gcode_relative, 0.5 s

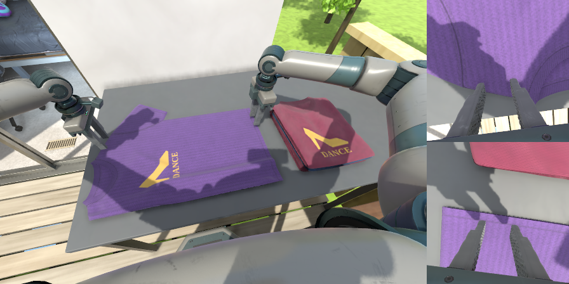R 582 -297 845, 0 0 -100, -100 1 0, 42. L 589 326 846, 0 0 -100, -100 0 0, 42. Base. Head -12 55. Camera 123 -15 1393, 56 -12 -82, -21 -98 0

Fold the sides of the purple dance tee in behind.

T1 G91 G1 X-0.1 Y0.3 Z-12.6
T2 G91 G1 X-0.1 Y-0.7 Z-12.6
